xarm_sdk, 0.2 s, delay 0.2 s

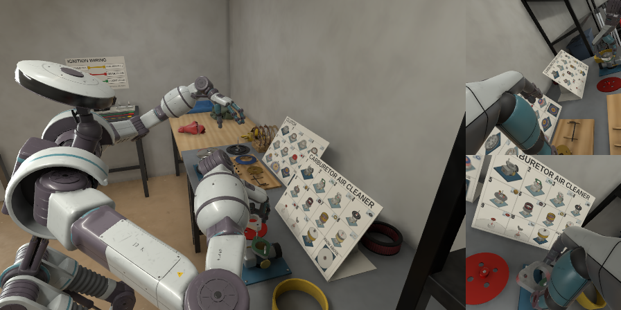R 612 -194 145, 2 2 -100, 92 -39 1, 37, tips 21 18 153, 21 96 155, 8 56 79. L 733 378 298, 19 -30 -93, -49 79 -36, 119, tips 21 14 152, 30 -130 154, 6 -130 154. Base. Camera 276 -925 774, 31 85 -43, 94 -35 -1
right.set_servo_cartesian([611.6, -193.7, 145.1, 179.6, -1.4, 67.3])
right.set_gripper_position(265)
right.move_thumb(21.5, 18.3, 153.0)
right.move_index(21.2, 95.8, 154.5)
right.move_middle(8.4, 55.6, 79.2)
left.set_servo_cartesian([732.7, 378.2, 297.7, -159.2, -0.1, -148.2])
left.set_gripper_position(850)
left.move_thumb(21.4, 13.6, 151.9)
left.move_index(29.9, -129.6, 153.6)
left.move_middle(5.8, -130.1, 154.5)
base.move(0.0, 0.0, 0.0)

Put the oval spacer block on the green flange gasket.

right.set_servo_cartesian([610.4, -263.6, 145.3, 179.3, -1.3, 58.5])
right.set_gripper_position(157)
right.move_thumb(21.5, 37.3, 150.0)
right.move_index(23.6, 77.0, 151.8)
right.move_middle(8.4, 55.6, 78.2)
left.set_servo_cartesian([732.7, 378.2, 297.6, -159.3, -0.1, -148.2])
